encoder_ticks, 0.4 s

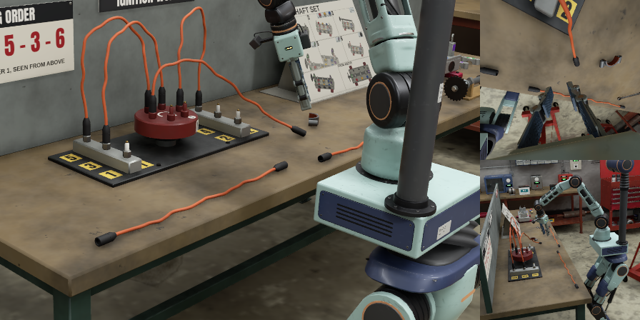R joints 25 28 5 99 -26 61 -44, 440 -263 129, -19 -29 -94, 62 -78 11, 36. Torso joints 352. Base. Camera -655 1306 659, 60 -72 -35, -76 -65 5
2333,2361,2104,3172,1758,2744,1543,36,352,0,0,2048

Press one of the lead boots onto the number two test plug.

2319,2536,2092,2995,1679,2807,1431,36,352,0,0,2048
